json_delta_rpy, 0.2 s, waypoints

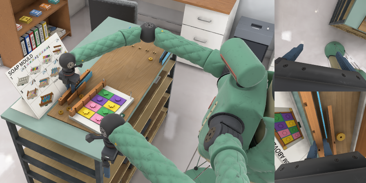R 933 -1 39, 0 0 -100, -99 11 0, 19. L 467 509 263, 0 0 -100, 0 -100 0, 110. Base. Camera 202 1159 1289, 20 -70 -68, -95 -32 5

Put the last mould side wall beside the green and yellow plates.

{"right": {"position": {"x": -0.6, "y": 0.2, "z": 9.1}, "rotation": {"roll": -0.1, "pitch": 0.0, "yaw": 0.0}, "grip": 0.00}, "left": {"position": {"x": 0.3, "y": 0.0, "z": -0.2}, "rotation": {"roll": 0.1, "pitch": 0.0, "yaw": 0.0}}}
